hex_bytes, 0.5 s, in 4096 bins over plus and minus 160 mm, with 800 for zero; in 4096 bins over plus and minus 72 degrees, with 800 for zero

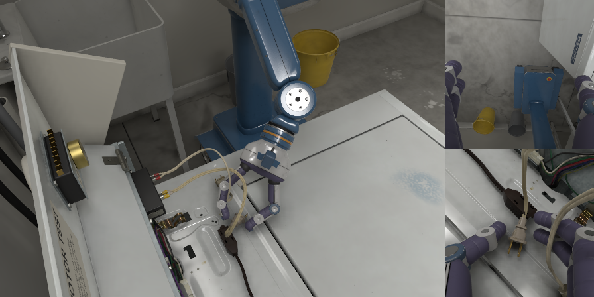R -22 606 393, -49 57 -66, -87 -36 33, 32, tips 0 -25 145, 12 24 146, -12 24 147. L 584 429 742, 1 100 0, -90 0 -44, 126, tips 0 75 145, 12 -74 147, -12 -74 147. Camera 628, -6 73 68, 100 9 0

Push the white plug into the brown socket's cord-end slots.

81781C7FA85E6B88CCBF5800800800800800800800800800800800800800800800000800800800800800800800800800
